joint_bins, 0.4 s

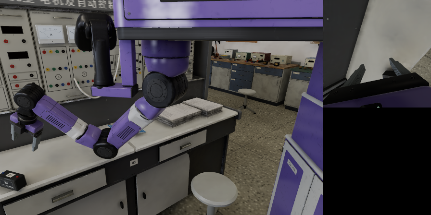R joints 19 39 -30 106 4 -115 -74, 921 -18 144, 46 -17 -87, -88 2 -47, 85. Torso joints 398. Camera 222 626 582, 15 -93 -35, -99 -16 0

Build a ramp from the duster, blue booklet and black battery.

154 154 76 122 194 127 101 197 128
